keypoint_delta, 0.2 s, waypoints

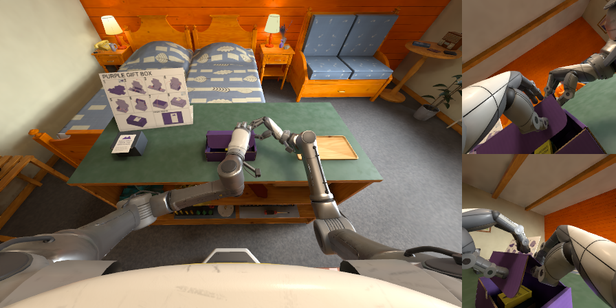R 81 494 516, -90 43 12, -26 -72 65, 2, tips 15 31 133, 24 49 134, 6 49 135, -11 48 129. L 62 482 465, 15 68 72, -14 74 -66, 40, tips 14 -23 134, 25 -79 136, 7 -79 135, -11 -79 131. Base. Head 0 52. Camera 632, 0 79 61, 100 0 0

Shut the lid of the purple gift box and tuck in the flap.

R500515482499492521501496511t490529489i498492497m500495498r501497499 L497526497502500500502492504t500501500i500500500r500500500 B499500500
